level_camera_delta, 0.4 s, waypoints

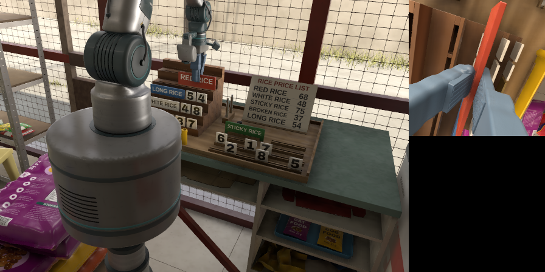R -14 384 1253, 0 100 -1, -40 -1 -92, 5. Base. Camera 594, 2 45 89, 100 -5 0

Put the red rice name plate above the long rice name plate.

R426491566501500501495 B500500500
